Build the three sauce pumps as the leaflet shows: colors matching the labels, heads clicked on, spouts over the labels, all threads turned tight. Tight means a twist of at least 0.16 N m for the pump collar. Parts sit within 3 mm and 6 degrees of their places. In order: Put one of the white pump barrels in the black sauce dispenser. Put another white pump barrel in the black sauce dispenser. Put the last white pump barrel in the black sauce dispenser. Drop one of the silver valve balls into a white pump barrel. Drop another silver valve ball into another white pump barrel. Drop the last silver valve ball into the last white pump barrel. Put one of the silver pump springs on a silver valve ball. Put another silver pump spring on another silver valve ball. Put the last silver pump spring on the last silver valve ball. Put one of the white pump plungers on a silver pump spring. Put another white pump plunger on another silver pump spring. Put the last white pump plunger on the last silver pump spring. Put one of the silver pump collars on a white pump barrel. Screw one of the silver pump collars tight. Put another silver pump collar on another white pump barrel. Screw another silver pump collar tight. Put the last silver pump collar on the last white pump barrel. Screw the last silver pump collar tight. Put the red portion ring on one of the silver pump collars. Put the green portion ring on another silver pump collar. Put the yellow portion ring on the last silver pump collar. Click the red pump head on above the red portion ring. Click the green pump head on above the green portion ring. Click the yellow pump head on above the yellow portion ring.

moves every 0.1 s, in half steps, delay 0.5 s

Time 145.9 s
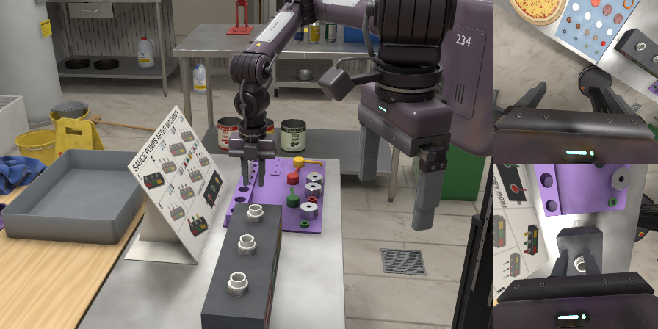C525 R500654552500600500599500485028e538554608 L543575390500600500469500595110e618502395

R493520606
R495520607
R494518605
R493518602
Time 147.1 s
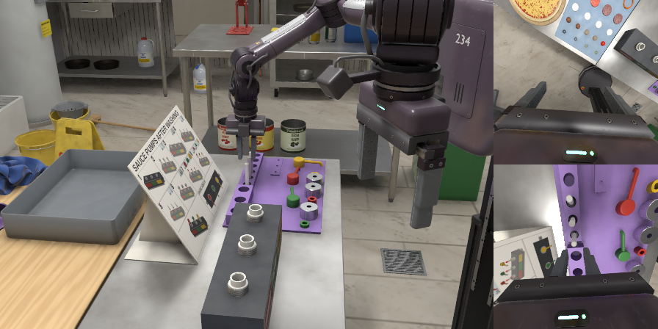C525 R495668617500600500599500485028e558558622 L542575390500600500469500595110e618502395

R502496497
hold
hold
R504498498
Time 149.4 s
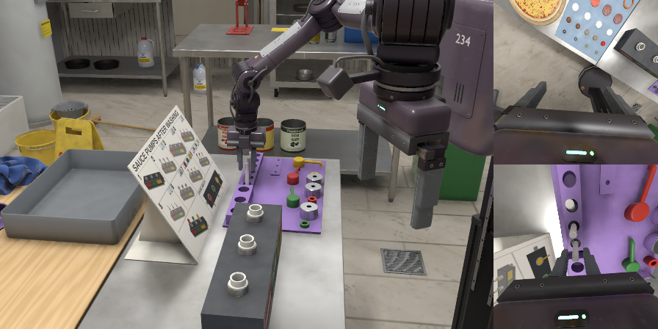C525 R495678617500600500599500485024e554560620 L542575390500600500469500595110e618502395

R504480498
R504458498
R502428497
R503404492
R504400472
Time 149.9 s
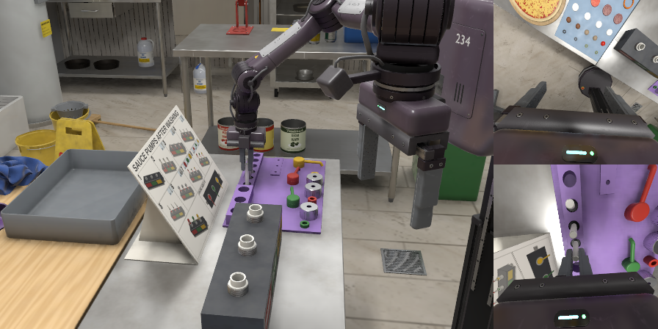C525 R495678617500600500599500485010e554560620 L542575390500600500469500595110e618502395

R503408450
R500424427
R500440408
R499456398
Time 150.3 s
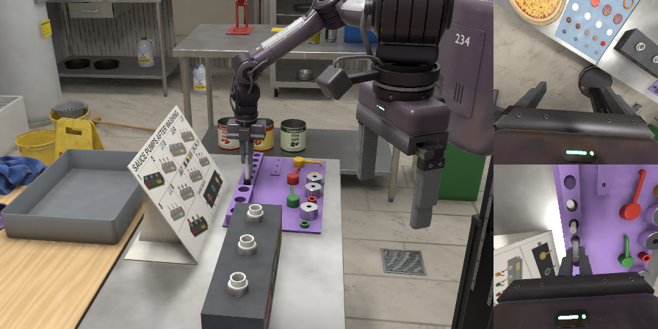C525 R495663616499600500599501485010e561558623 L542575390500600500469500595110e618502395

R500468394
R503478393
R503484393
R503490393e439486462 Le496500502
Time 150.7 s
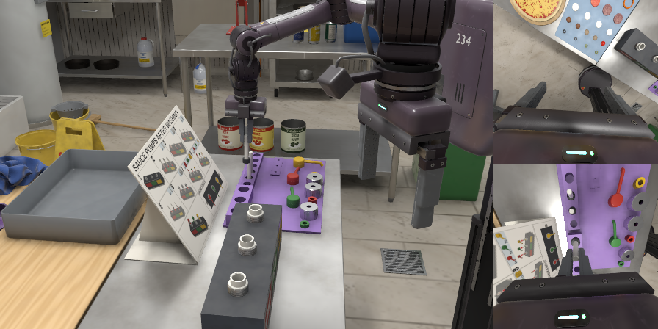C525 R495648604499600500599501485010e562557624 L542575390500600500469500595110e618502395

R502492391
R500494390e432482446
R502498391e430476438
R501496392e433470430
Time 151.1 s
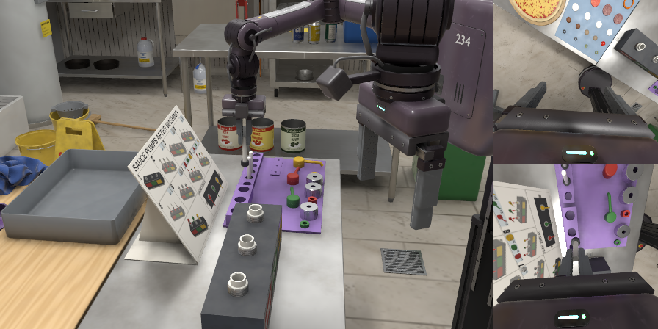C525 R495641578500600500599500485010e553556620 L542575390500600500469500595110e618502395

R501498392500500500500e437476428
R501498392e438484417
R501498392e444478409
R503498393e453478409
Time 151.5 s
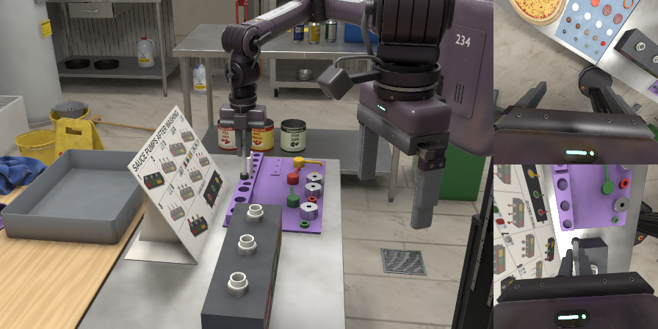C525 R494641557500600500599500485010e539551609 L542575390500600500469500595110e618502396

R500498394
R501498392
R501498392
R500498394
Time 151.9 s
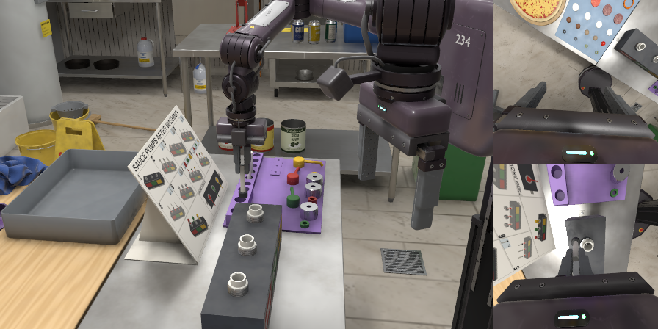C525 R494641530500600501599500485010e526546591 L542575390500600500469500595110e618502396

R502498395e487492396
R502498395e497484392
R500496394e504494387
R501498397
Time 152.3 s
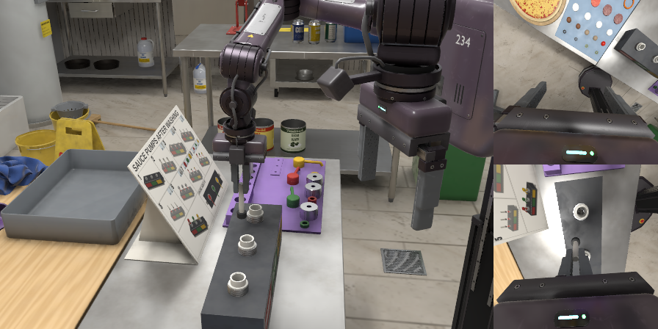C525 R494641509500600501599500485010e518546571 L542575390500600500469500595110e618502396

R500498401
R501498426
R501498453
R500498481
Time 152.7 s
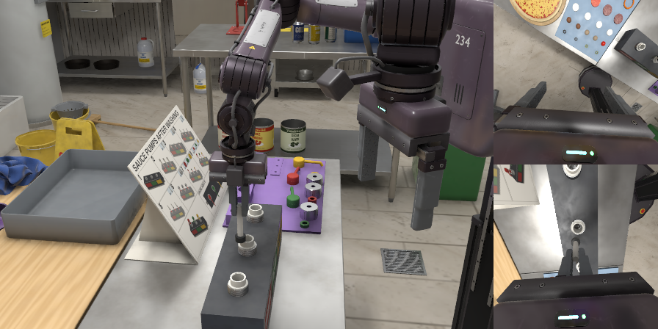C525 R494640482500600501599500485010e517544547 L542575389500600500469500595110e618502396

hold
hold
hold
hold
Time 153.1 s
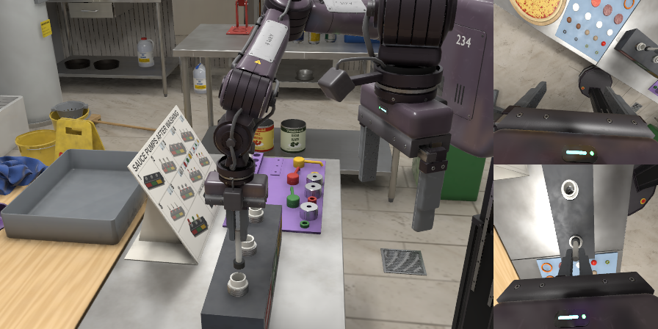C525 R493640465500600501599500485010e520547530 L542575389500600500469500595110e618502396

hold
R502500504
R502500508
hold
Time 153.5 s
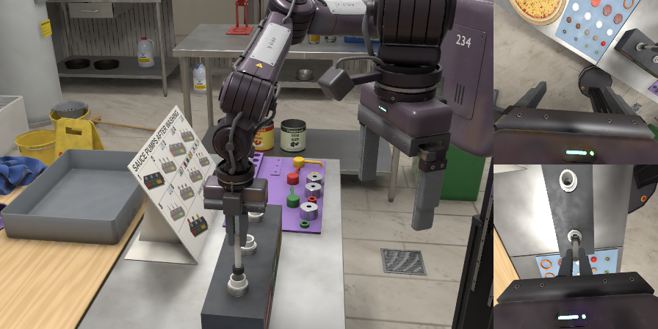C525 R493640464500600500599500485010e521547529 L542575390500600500469500595110e618502396

hold
hold
hold
R501504503
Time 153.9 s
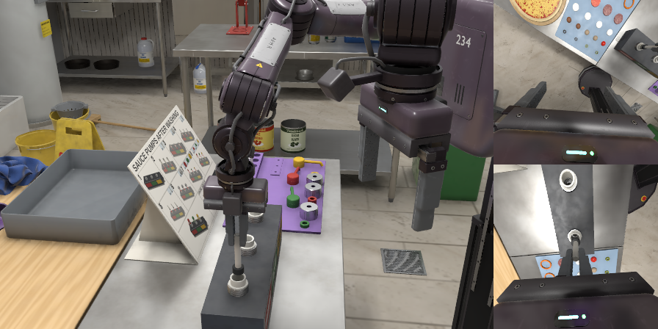C525 R493640464500600500599500485010e520547529 L542575389500600500469500595110e618502396

R500512504
R500518504
R502520504
R503528502
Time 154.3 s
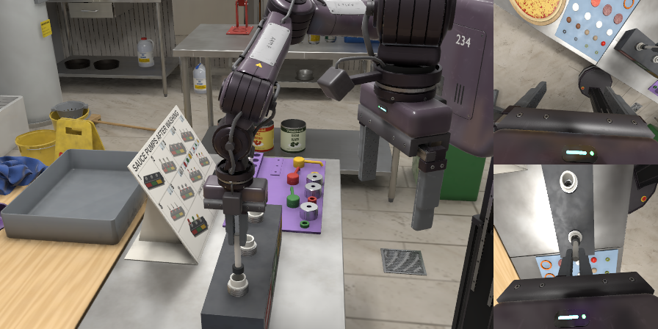C525 R493640464500600500599500485010e520547530 L542575389500600500469500595110e618502396

R501534503
R501536503
R502538504
R501534503
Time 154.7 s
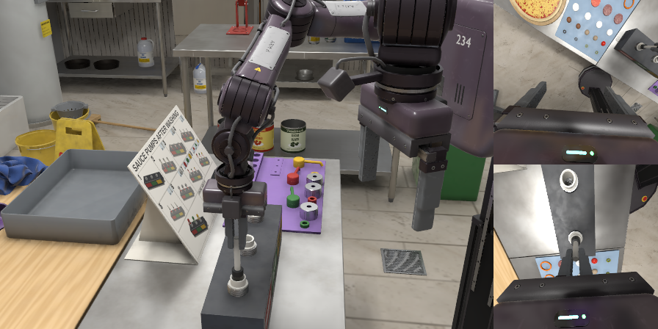C525 R493644464500600500599500485010e520549529 L542575389500600500469500595110e618502396

R501528503
R502518504
hold
hold
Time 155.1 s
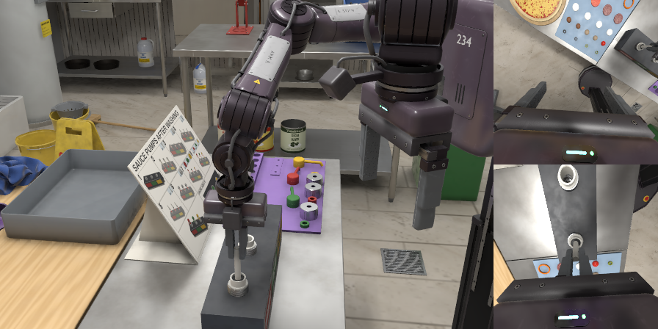C525 R493650464500600500599500485010e521553528 L543575390500600500469500595110e618502396

hold
R501508503
R502500504500500500518
R502498504
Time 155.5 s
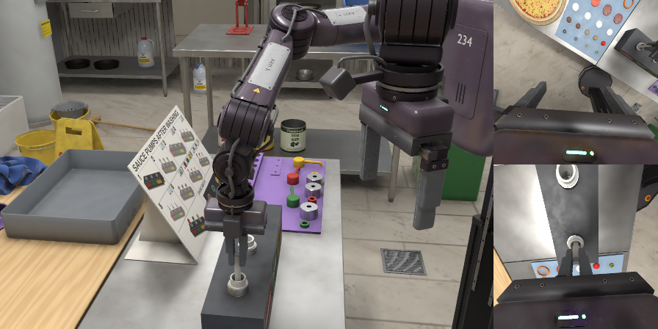C525 R493652464500600500599500485010e521555527 L543575390500600500469500595110e618502396

hold
hold
hold
hold
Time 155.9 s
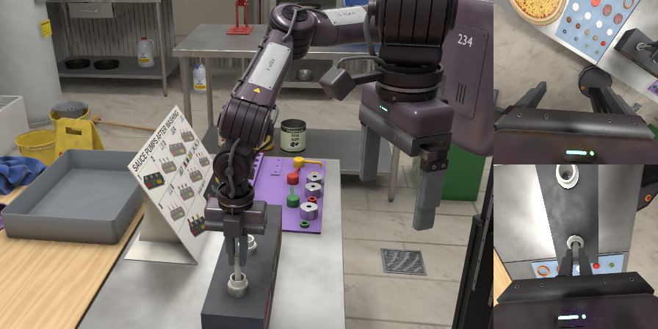C525 R493652464500600500599500485010e521554528 L542575389500600500469500595110e618502396

R501496503
R501482503e500486496
R502462508
R503440530
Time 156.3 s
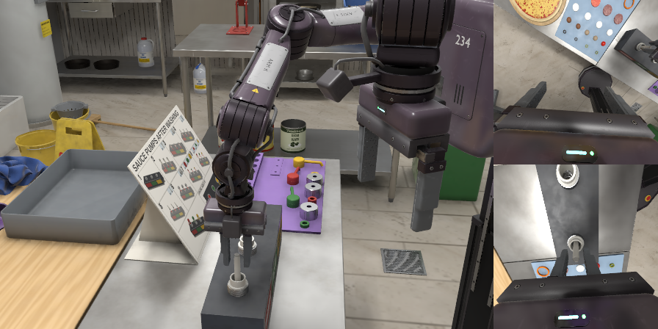C525 R493652464500600500599500485028e520554528 L542575389500600500469500595110e618502396

R505432557
R504448585
R504474604e488478591
R504496611e494488597
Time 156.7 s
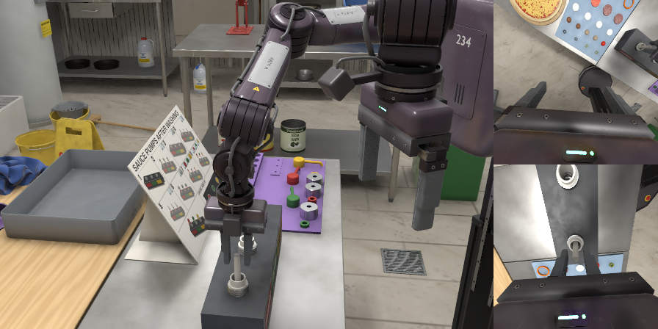C525 R493650464500600500599500485028e520551529 L542575389500600500469500595110e618502396

R505508609e500494592
R505514606
R505518606
R503522608
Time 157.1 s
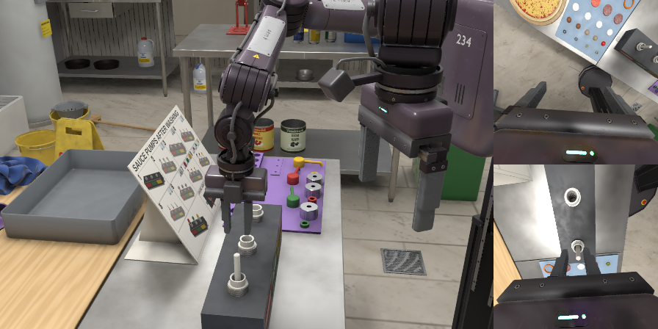C525 R493638478499600500599501485028e517543548 L543575389500600500469500595110e618502396

R503522608
R503522608e527506578
R505522606e532504574
R505522606e536510572
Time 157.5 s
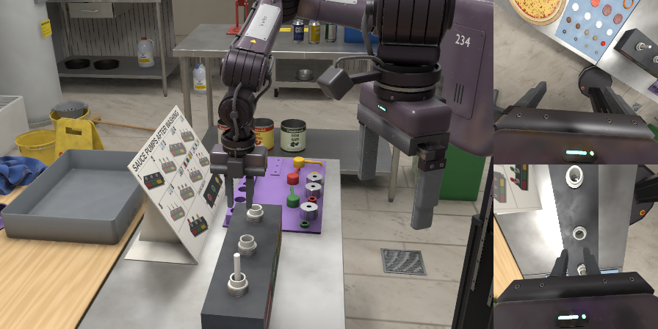C525 R494641505500600500599500485028e518543569 L542575389500600500469500595110e618502396

R505522606e539514569
R503522605
R506522605e547528565
R505522606e553532563
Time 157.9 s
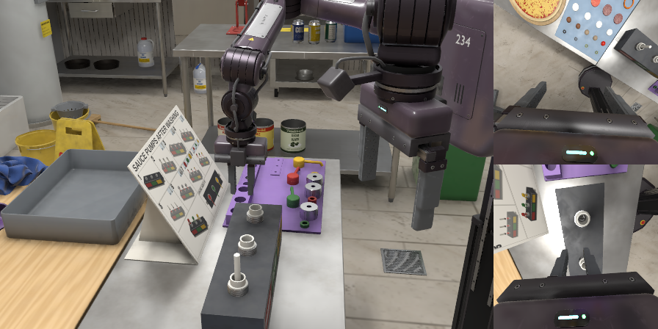C525 R494646528500600500599500485028e525544588 L542575390500600500469500595110e618502396

R505524606e552532553
R506522605
R504520604
R504522604
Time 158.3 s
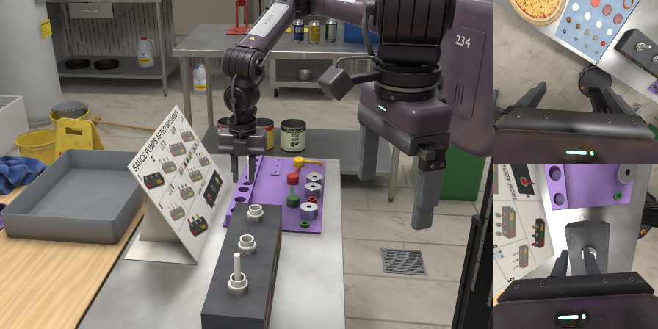C525 R495650548500600500599500485028e535549605 L542575390500600500469500595110e618502396

R504522604
R506522605
R504520604
R504520604
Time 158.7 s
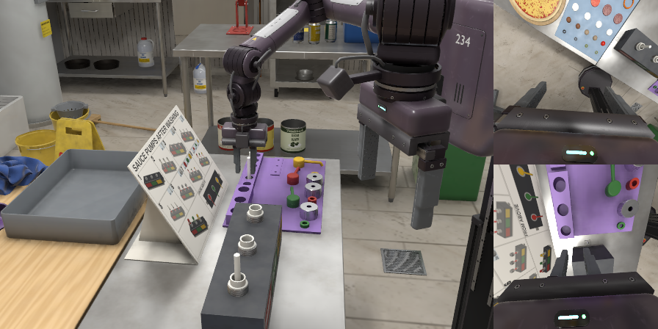C525 R495655572500600500599500485028e548554616 L542575390500600500469500595110e618502396

R504520604
R504520604
R504520596
R504514573
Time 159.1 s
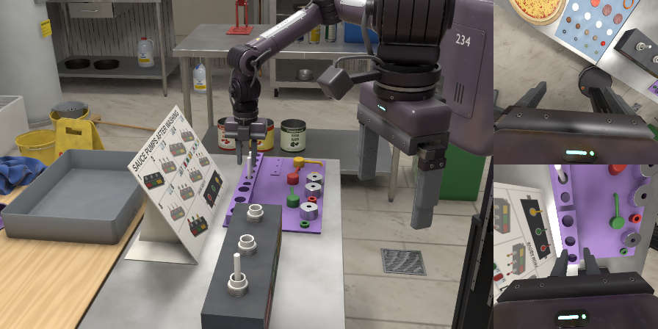C525 R496661595500600500599500485028e557557622 L542575390500600500469500595110e618502396

R504508547
R502502523
R501498506
hold
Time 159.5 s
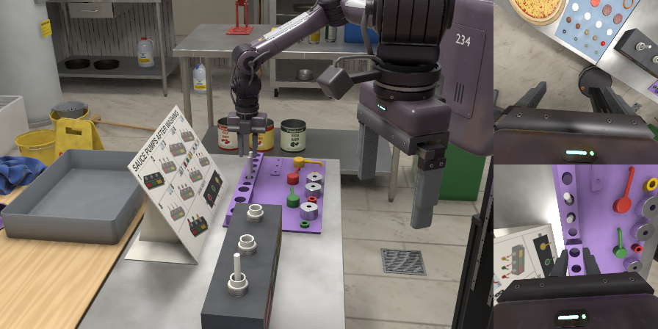C525 R496666618500600500599500485028e560558623 L542575390500600500469500595110e618502396

hold
hold
hold
R504498498
